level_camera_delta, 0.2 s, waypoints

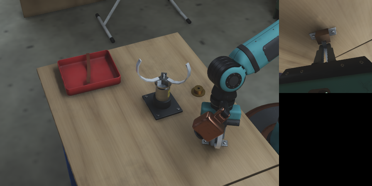R 230 949 759, -4 95 -30, 99 0 -13, 11. Camera 988, 0 70 71, 100 0 0

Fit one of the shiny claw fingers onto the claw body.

R500497500500500500489
